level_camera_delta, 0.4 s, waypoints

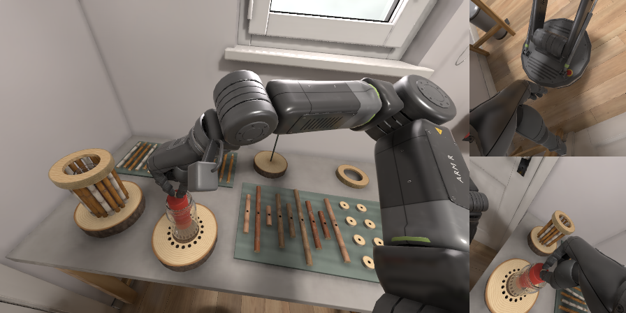R -100 279 206, -7 100 1, -98 -7 20, 0, tips 15 39 125, 16 55 126, 6 44 65, -10 42 58, -22 41 53. L -297 629 -66, -48 88 -4, -88 -48 2, 96, tips 15 12 123, 21 -106 124, 4 -106 125, -13 -107 122, -28 -104 102. Base. Head -24 32. Camera 1269, 5 65 76, 100 -7 0

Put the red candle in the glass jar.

R501536500500500500501t501508498i501492497m500500501r500500500l500500500 L500500500500500500500 B500500500
